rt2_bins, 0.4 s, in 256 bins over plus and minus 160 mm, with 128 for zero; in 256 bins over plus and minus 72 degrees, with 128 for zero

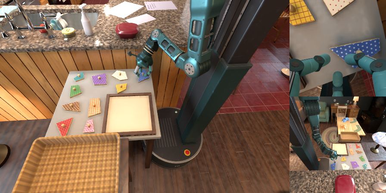R 258 -138 815, 14 -11 -98, -78 -62 -4, 30, tips 0 -24 153, 20 12 152, -20 12 152. Base. Camera 310 537 1414, -7 -63 -77, -100 9 2

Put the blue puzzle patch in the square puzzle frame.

0 125 119 130 128 128 128 202 128 128 128 128 128 128 128 128 128 128 128 128
